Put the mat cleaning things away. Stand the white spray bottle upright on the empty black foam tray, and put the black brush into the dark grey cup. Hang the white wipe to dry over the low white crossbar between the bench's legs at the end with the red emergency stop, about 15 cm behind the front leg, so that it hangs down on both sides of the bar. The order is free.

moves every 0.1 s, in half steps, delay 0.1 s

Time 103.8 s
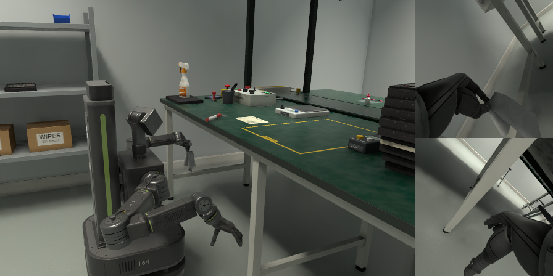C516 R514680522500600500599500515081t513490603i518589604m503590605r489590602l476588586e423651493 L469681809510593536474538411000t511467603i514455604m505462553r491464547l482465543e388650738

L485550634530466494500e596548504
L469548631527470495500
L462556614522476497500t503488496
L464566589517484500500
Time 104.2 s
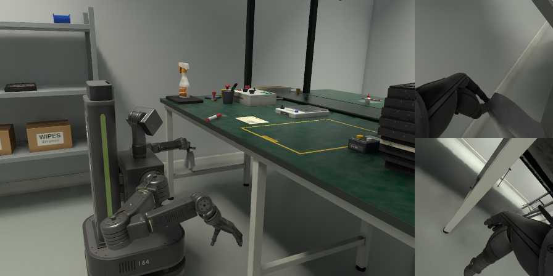C516 R515680522500600500599500515081t513490603i518589604m503590605r489590602l476588586e423651493 L467689830506586550491551414000t511467603i514455604m505462553r491464547l482465543e403658739

L474580555513490500500
L486588523
L498588495502494501500
L508580477496492501500
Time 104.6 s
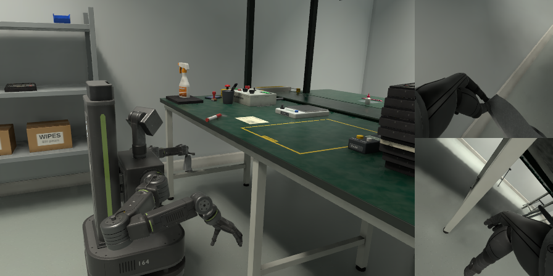C516 R515680522500600500599500515081t513490603i518589604m503590605r489590602l476588586e423651493 L463701839503583556496556417000t511466603i514455604m505462553r491464547l482465543e414664737

L514568465491488501500
L520554456489486500500
L522546450487486500500
L523542447485484499500
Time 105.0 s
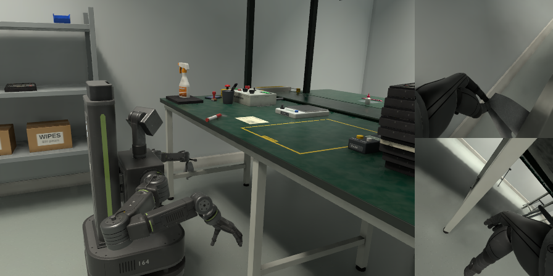C516 R515680522500600500599500515081t513490603i518589604m503590605r489590602l476588586e423651493 L466712833500585552501552415000t511466603i514455604m505462553r491464547l482465543e417669735

L523542447485484499500
L526542445485484499500
L526544445485484499500
L525546447484486498500
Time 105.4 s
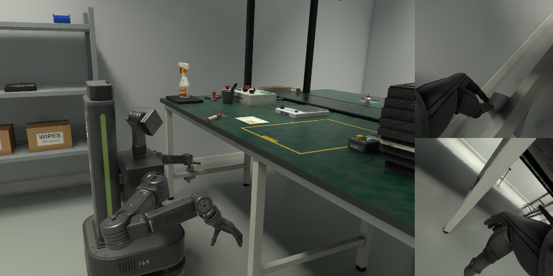C516 R515680522500600501599500515081t513490603i518589604m503590605r489590602l476588586e423651493 L469718825496589546508546412000t511466603i514455604m505462553r491464547l482465543e419672734

L522550455484488498500
L518552462482490498500
L513554470480494497500
L510548478480498497500
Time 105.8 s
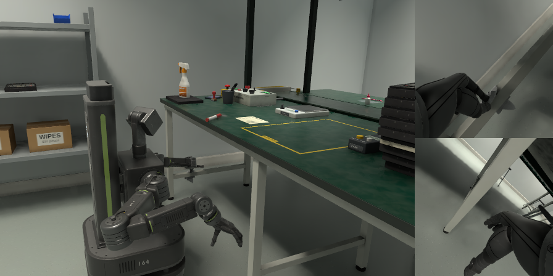C516 R515680522500600501599500515081t513490603i518589604m503590605r489590602l476588586e423651493 L472726818495592538514539409000t511467603i514455604m505462553r491464547l482465543e422675732

L507532487
L505516493492500499500
hold
hold
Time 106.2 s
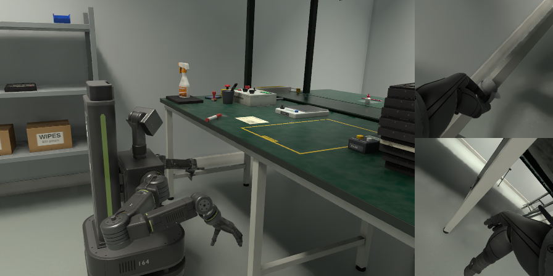C516 R515680522500600500599500515081t513490603i518589604m503590605r489590602l476588586e423651493 L473731816495595531515532406000t511467603i514455604m505462553r491464547l482465543e425676730

hold
hold
hold
hold
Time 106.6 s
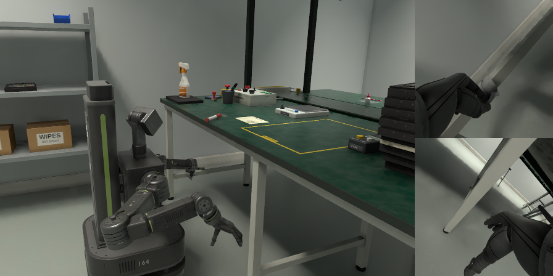C516 R515680522500600500599500515081t513490603i518589604m503590605r489590602l476588586e423651493 L473731816495595531515531406000t511467603i514455604m505462553r491464547l482465543e425676730

hold
hold
hold
hold
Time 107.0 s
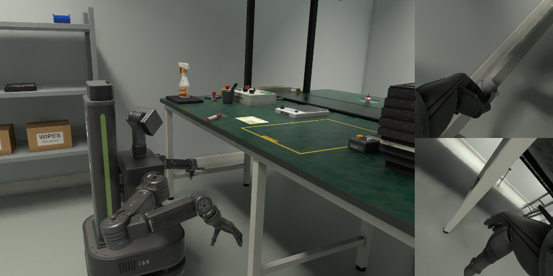C516 R515680522500600500599500514081t513490603i518589604m503590605r489590602l476588586e423651493 L473731816495595531515531406000t511467603i514455604m505462553r491464547l482465543e425676730

hold
Lt503490496i502509496m500501501r500500501
Lt502498499i500501499m500500503r500500503l500500502
Lt502508501i499492501m500503506r500502506l501503504
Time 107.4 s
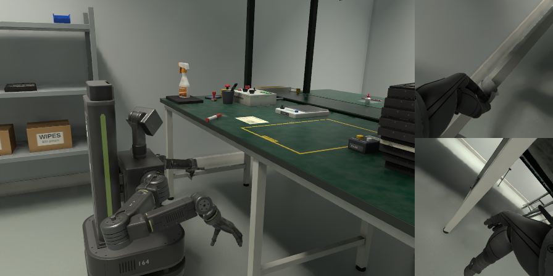C516 R515680522500600500599500515081t513490603i518589604m503590605r489590602l476588586e423651493 L473731816495595531515531406000t511467603i514455604m505462553r492464547l482465543e425676730

Lt501511501i498488501m500501508r500501504l501502506
Lt501511501i499489501
Lr500500502l500500503
Li500498500m500500502
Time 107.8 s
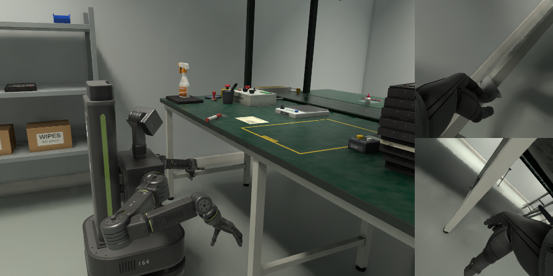C516 R515680522500600500599500515081t513490603i518589604m503590605r489590602l476588586e423651493 L473731816495595531515531406010t513477604i513444605m505464561r492466552l482467549e425676730

Lr500500502
L499488496t500505500i500495500r500500502e489490507
L501468490t500507500i500493500
L502440484
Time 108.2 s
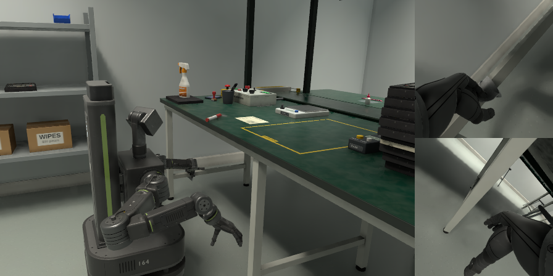C516 R515680522500600500599500515081t513490603i518589604m503590605r489590602l476588586e423651493 L473730816495595531515531406015t513480604i513441605m505464563r492466555l482467550e425676730

L502412482500502500500
L502388484500506500500
L500368489500510500500
L498368495500510500500
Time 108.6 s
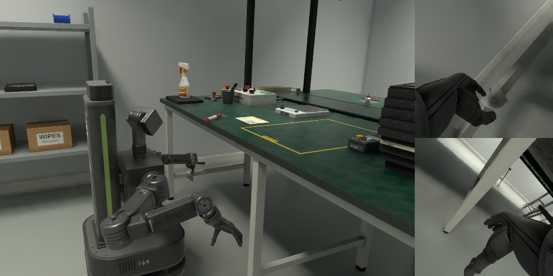C516 R515680522500600500599500514081t513490603i518589604m503590605r489590602l476588586e423651493 L474717813496595531514532406022t513485604i513437605m505464563r492466555l482467550e418671734

L498382499500510500500
L499412502
L499448502
L500474500
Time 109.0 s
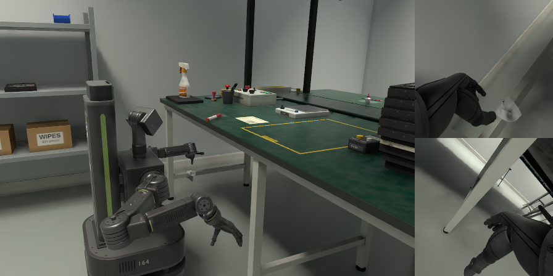C516 R515680522500600500599500515081t513490603i518589604m503590605r489590602l476588586e423651493 L474700813497595531509532406022t513485604i513437605m505464563r492466555l482467550e412665737

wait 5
L498498499
hold
hold
hold
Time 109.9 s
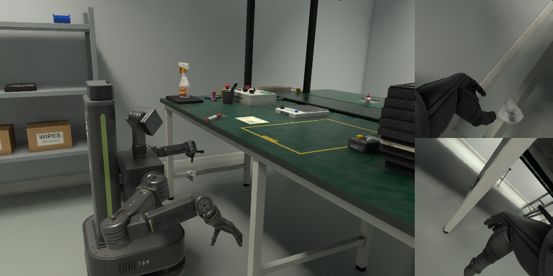C516 R515680522500600500599500515081t513490603i518589604m503590605r489590602l476588586e423651493 L474699813497595531509532406022t513485604i513437605m505464563r492466555l482467550e412664737

L501520503504500499500
L502544505508498501500
L504568508512496502500e518524491
L506580508515496501500e525530490
L506586508516496502500
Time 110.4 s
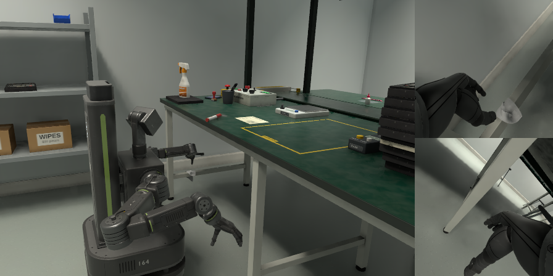C516 R515680522500600500599500515081t513490603i518589604m503590605r489590602l476588586e423651493 L474704814496594534510534407022t513485604i513437605m505464563r492466555l482467550e413666736

L507588511518496502500
L507588509516496502500
L506584508516496502500
L504576506
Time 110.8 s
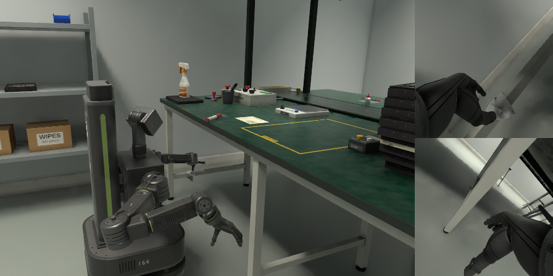C516 R515680522500600501599500515081t513490603i518589604m503590605r489590602l476588586e423651493 L475717816495590542511543410022t513485604i513436605m505464563r492466555l482467550e418672734

L501564503
L502552501
L500540500
L500534500502498501500
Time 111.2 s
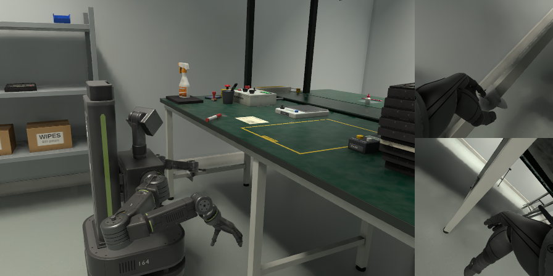C516 R515680522500600500599500515081t513490603i518589604m503590605r489590602l476588586e423651493 L475728816494589546512547412022t513485604i513436605m505464563r492466555l482467550e424677730

L501536498
L501534498
L503530492
L506518483
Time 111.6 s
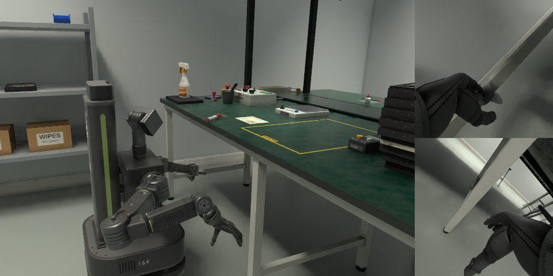C516 R515680522500600500599500515081t513490603i518589604m503590605r489590602l476588586e423651493 L475733816493588547513547413022t513485604i513436605m505464563r492466555l482467550e429679728

L511504476
L508498477
L505496485
hold
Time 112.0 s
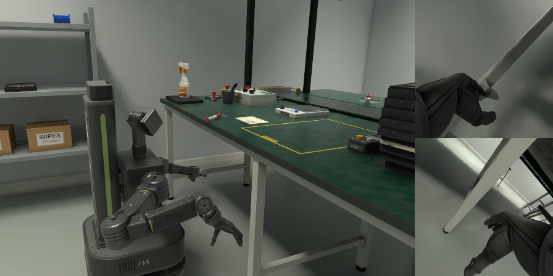C516 R515680522500600500599500515081t513490603i518589604m503590605r489590602l476588586e423651493 L477735814493588547513547413022t513485604i513436605m505464563r492466555l482467550e428680727

hold
hold
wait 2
L497476501498502499500
L497452503496504499500
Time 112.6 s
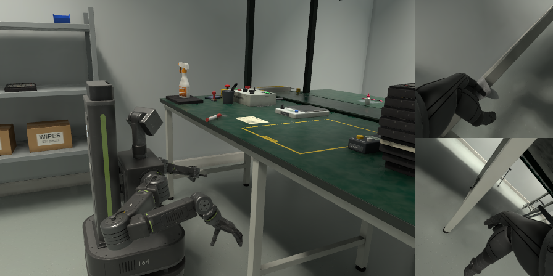C516 R515680522500600500599500515081t513490603i518589604m503590605r489590602l476588586e423651493 L477735813493588547513547413022t513485604i513436605m505464563r492466555l482467550e428680727

L492430510492504497500
L486426521490506499500e458458530
L478442539488508498500
L471466553488512498500
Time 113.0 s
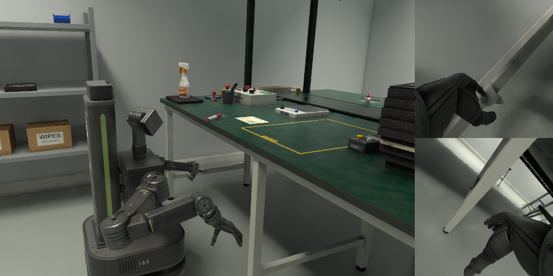C516 R515680522500600500599500514081t513490603i518589604m503590605r489590602l476588586e423651493 L476727814495590544512544411022t513485604i513436605m505464563r492466555l482467550e422677731

L470492555490512499500
R500500500 L475510546492510499500
L483522530
L491528514
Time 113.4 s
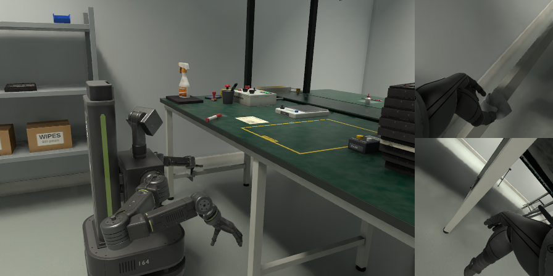C516 R515680522500600500599500515081t513490603i518589604m503590605r489590602l476588586e423651493 L472724821497592539507539408022t513485604i513436605m505464563r492466555l482467550e421673733

L501524496
L505514485
L511506476
L512500472
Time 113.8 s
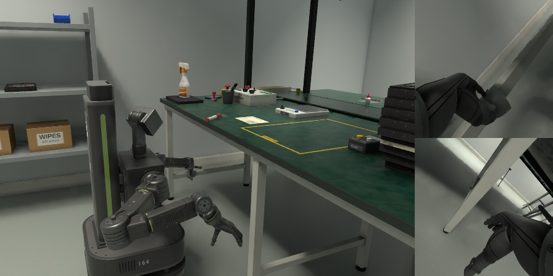C516 R515680522500600500599500515081t513490603i518589604m503590605r489590602l476588586e423651493 L472728822498592538505538408022t513485604i513436605m505464563r492466555l482467550e424674731

L513498469
L513498469
L513510475502498501500
L510524482504494499500
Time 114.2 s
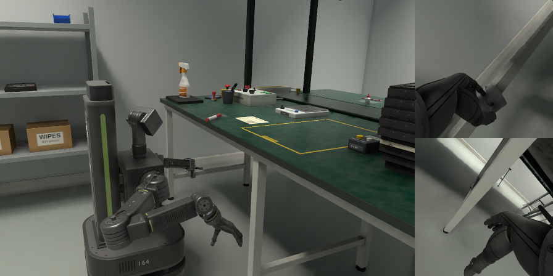C516 R515680522500600500599500514081t513490603i518589604m503590605r489590602l476588586e423651493 L474728818498592538505538408023t513485604i513436605m505464563r492466555l482467550e421675732

L508536490508492501500
L506538494510490501500
L509532486508492501500
L512520477506492500500
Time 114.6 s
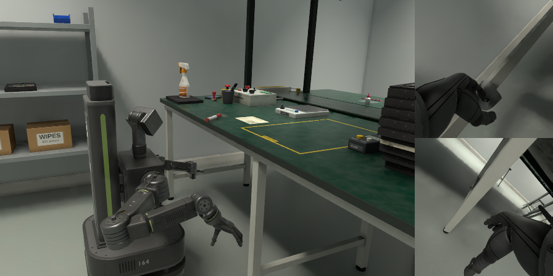C516 R515680522500600500599500515081t513490603i518589604m503590605r489590602l476588586e423651493 L475732816496591541508541409022t513485604i513436605m505464563r492466555l482467550e424678730

L517508464
L519498458
L516496467
L509496480
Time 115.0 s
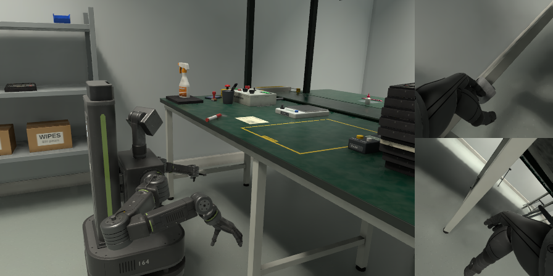C516 R515680522500600500599500515081t513490603i518589604m503590605r489590602l476588586e423651493 L477735812495590543511544411022t513485604i513436605m505464563r492466555l482467550e425680728

hold
hold
hold
hold
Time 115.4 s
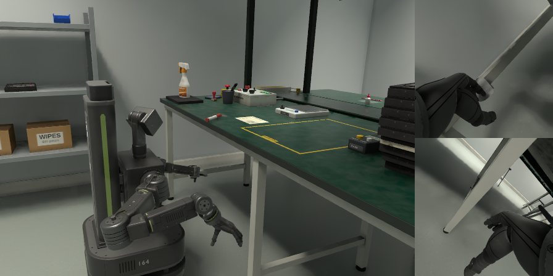C516 R515680522500600500599500515081t513490603i518589604m503590605r489590602l476588586e423651493 L478734809494590543512544411022t513485604i513436605m505464563r492466555l482467550e424680729

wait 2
L502476505498498499500
L507450511494494498500
L512420515488492498500
L516400516486490497500e515450518
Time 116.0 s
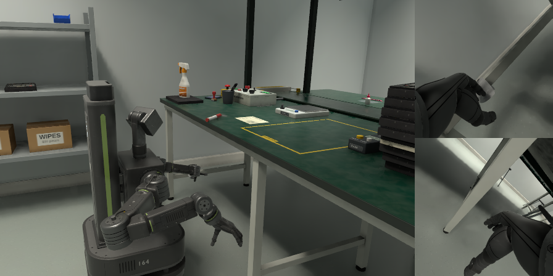C516 R515680522500600500599500515081t513490603i518589604m503590605r489590602l476588586e423651493 L479732810494590543513543411022t513485604i513436605m505464563r492466555l482467550e424679729

L518380515484488497500
L519368511484488497500
L518376509486490497500
L515396505490492499500
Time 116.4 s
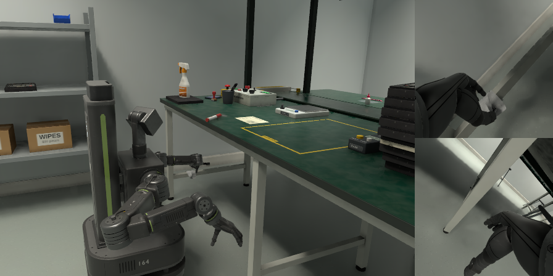C516 R515680522500600500599500515081t513490603i518589604m503590605r489590602l476588586e423651493 L481716812493593535519536408022t513485604i513436605m505464563r492466555l482467550e427671732

L510432501
L504462499
hold
hold
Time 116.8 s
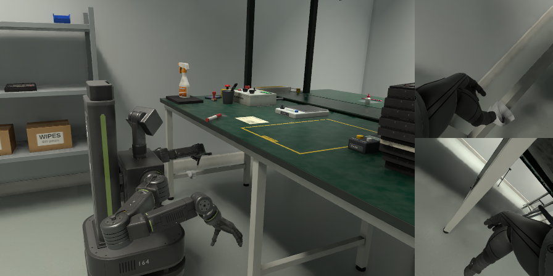C516 R515680522500600500599500515081t513490603i518589604m503590605r489590602l476588586e423651493 L483703812493595531522531408022t513485604i513436605m505464563r492466555l482467550e429666733

hold
hold
hold
hold
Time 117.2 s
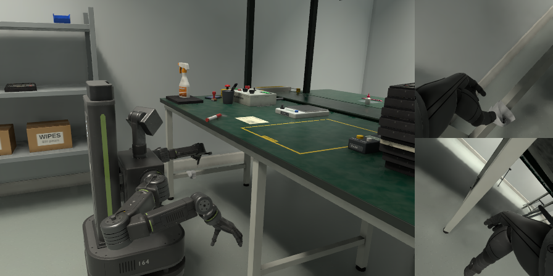C516 R515680522500600500599500515081t513490603i518589604m503590605r489590602l476588586e423651493 L483702812493595531522531408022t513485604i513436605m505464563r492466555l482467550e429666733

hold
hold
hold
hold
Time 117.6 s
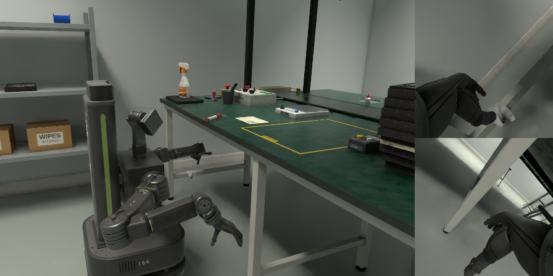C516 R515680522500600500599500515081t513490603i518589604m503590605r489590602l476588586e423651493 L483702812493595531522531408022t513485604i513436605m505464563r492466555l482467550e429666733

hold
hold
hold
L500498500
done
